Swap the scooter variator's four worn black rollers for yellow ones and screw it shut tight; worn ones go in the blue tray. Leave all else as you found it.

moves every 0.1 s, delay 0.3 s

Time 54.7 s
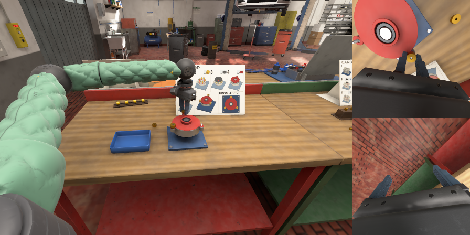C532 R696572285500600500414500551110e682542162 L509600421500600500438500578023e389545382 E531532

L499498500500450500500e504498502
L499498500500445500500
L499498500501445500500
L499498500501444500500e504498502
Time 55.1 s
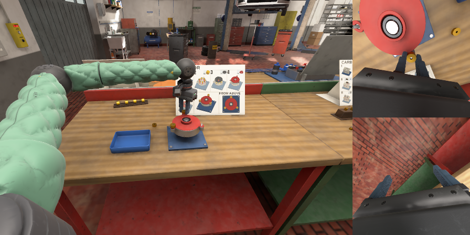C532 R696572285500600500414500551110e682542162 L509600421500600500414500552023e389545382 E531532

L499498500500445500500
L499498500500446500500e504498502
L499498500500446500500
L499498500500446500500e504498502
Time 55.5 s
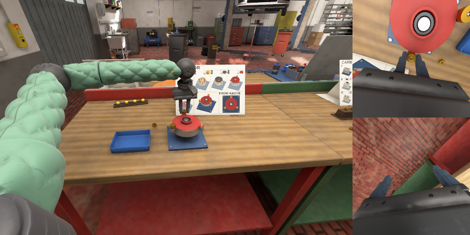C532 R696572285500600500414500551110e682542162 L509600421500600500404500472023e389544382 E531532

L499498500501446500500
L499498500500445500500
L499498500500446500500e507498503
L499498500500445500500
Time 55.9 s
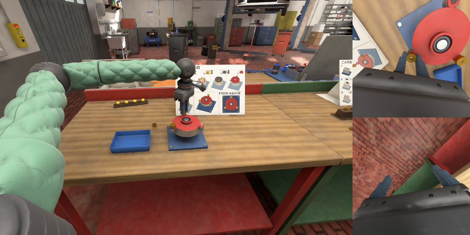C532 R696572285500600500414500551110e682542162 L509600421500600500454500411023e389543382 E531532

L499498500500445500500e504498502
L499498500500446500500
L499498500500446500500e507497503
L499499500500447500500
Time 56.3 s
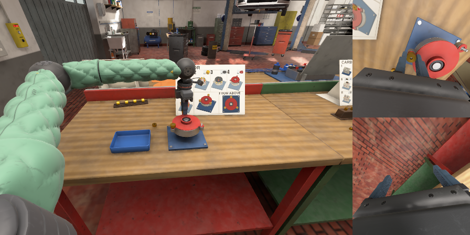C532 R696571285500600500414500551110e682542162 L509600421500600500533500406023e389542382 E531532

L499499500501445500500
L499498500500446500500e505496502
L499498500500445500500
L499498500500446500500
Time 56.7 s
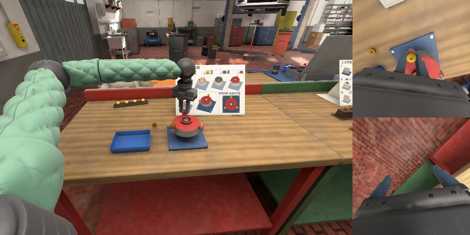C532 R696572285500600500414500551110e682542162 L509600421500600500591500459023e389541382 E531532

L499498500500447500500
L499498500500446500500e507497503
L499498500500445500500
L499498500500446500500
